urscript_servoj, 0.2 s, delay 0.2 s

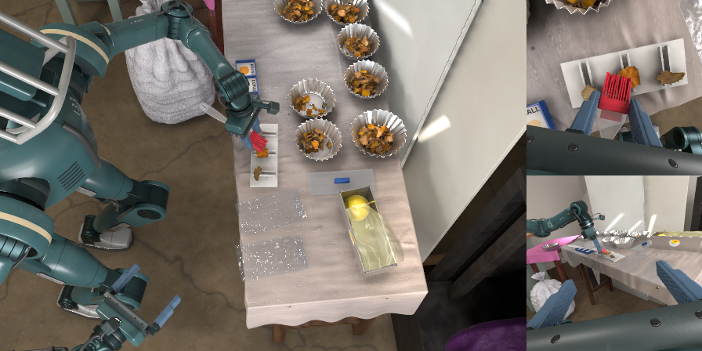R joints -38 51 29 128 -44 50 -82, 340 -237 150, 46 89 -7, 89 -46 7, 110. L joints 55 50 -55 111 -117 92 35, 474 223 47, 23 -6 -97, -27 -96 0, 40. Torso joints 245. Base. Camera 620 -572 1471, -6 43 -90, 99 17 1
servoj([-0.6580, 0.8952, 0.5006, 2.2281, -0.7618, 0.8672, -1.4294]) # right
rq_move(0) # right
servoj([0.9559, 0.8673, -0.9618, 1.9300, -2.0349, 1.6107, 0.6099]) # left
rq_move(163) # left
set_torso([0.245])
set_base([0.000, 0.000, 0.0000])

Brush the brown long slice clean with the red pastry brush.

servoj([-0.6582, 0.8956, 0.5008, 2.2289, -0.7622, 0.8663, -1.4286]) # right
servoj([0.9683, 0.7979, -0.9878, 1.9476, -2.0684, 1.6472, 0.6836]) # left
rq_move(186) # left
set_base([0.000, 0.000, 0.0001])
